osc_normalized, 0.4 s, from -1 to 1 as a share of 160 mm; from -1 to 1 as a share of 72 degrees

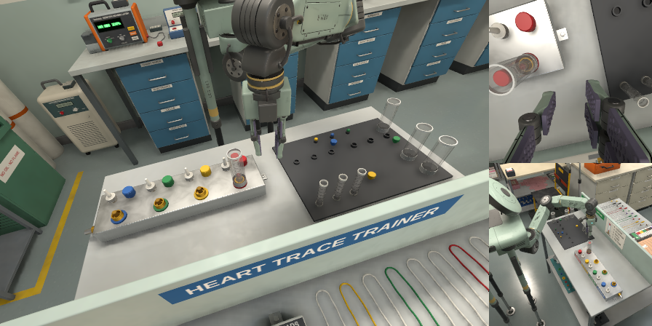R 687 -62 189, -1 0 -100, 27 96 0, 32. Base. Camera 1040 -175 521, -69 11 -71, 26 96 -11

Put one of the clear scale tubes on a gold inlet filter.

[0.305, 0.460, -0.195, 0.002, 0.001, 0.159, 0.47, 0.000, 0.000, 0.000]
